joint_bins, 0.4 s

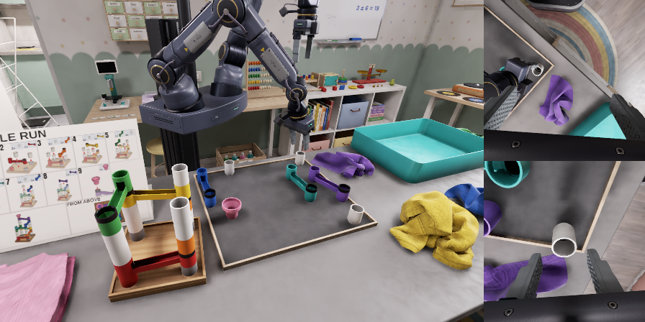R joints -15 61 -1 87 -12 30 -46, 504 -4 881, 9 24 -97, -94 33 0, 52. L joints -27 25 -4 85 -17 80 28, 431 100 1178, 0 0 -100, 0 100 0, 110. Torso joints 591. Base. Camera 794 -842 1298, -48 72 -50, 83 56 1

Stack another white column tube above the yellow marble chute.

126 139 128 120 129 125 130 121 128 128 128 128 128 128 128 255 128 128 128 128
